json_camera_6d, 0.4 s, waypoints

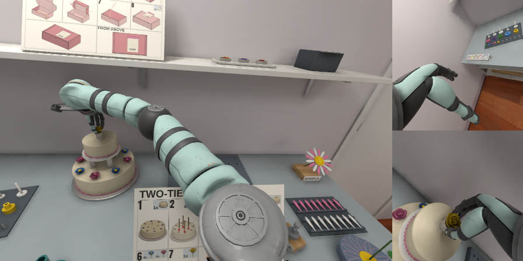R -402 -8 677, -10 87 49, -9 -50 86, 28, tips 13 19 105, 20 59 106, 6 59 105. L -492 193 -206, -8 87 48, 91 27 -32, 81, tips 13 10 103, 18 -89 104, 3 -90 105. Base. Head -66 27. Camera 615, 8 -87 -48
{"right": {"position": [-0.402, -0.008, 0.677], "rotation": [-0.991, -0.043, -0.130, -0.092, -0.496, 0.864], "gripper": 0.028, "thumb": [0.013, 0.019, 0.105], "index": [0.020, 0.059, 0.106], "middle": [0.006, 0.059, 0.105]}, "left": {"position": [-0.492, 0.193, -0.206], "rotation": [0.409, -0.409, 0.815, 0.909, 0.266, -0.322], "gripper": 0.081, "thumb": [0.013, 0.010, 0.103], "index": [0.018, -0.089, 0.104], "middle": [0.003, -0.090, 0.105]}, "base": [0.000, 0.000, 0.000], "head": [-1.149, 0.468]}

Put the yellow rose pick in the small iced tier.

{"right": {"position": [-0.402, -0.008, 0.677], "rotation": [-0.991, -0.043, -0.130, -0.092, -0.495, 0.864], "gripper": 0.034, "thumb": [0.013, 0.015, 0.105], "index": [0.020, 0.063, 0.105], "middle": [0.006, 0.062, 0.106]}, "left": {"position": [-0.492, 0.193, -0.206], "rotation": [0.409, -0.409, 0.816, 0.908, 0.266, -0.322], "gripper": 0.081, "thumb": [0.013, 0.010, 0.103], "index": [0.018, -0.089, 0.104], "middle": [0.003, -0.090, 0.105]}, "base": [0.000, 0.000, 0.000], "head": [-1.148, 0.468]}
